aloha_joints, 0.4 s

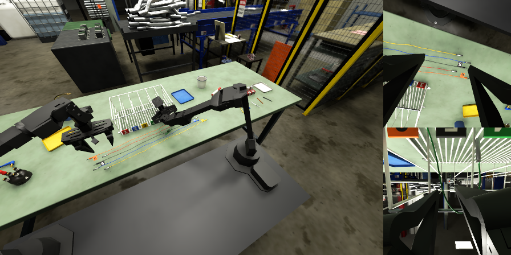R joints 51 23 103 -95 47 106, 510 -145 115, 94 0 -35, -9 97 -24, 24. L joints 54 6 82 0 93 57, 285 156 208, -2 2 -100, -5 100 2, 66. Camera -137 -35 654, 59 -30 -75, -45 -89 0
[0.946, 0.108, 1.430, 0.005, 1.628, 0.994, 1.00, 0.898, 0.405, 1.798, -1.662, 0.827, 1.855, 0.36]

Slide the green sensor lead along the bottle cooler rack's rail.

[0.946, 0.108, 1.430, 0.005, 1.628, 0.994, 1.00, 0.893, 0.411, 1.788, -1.662, 0.821, 1.849, 0.00]
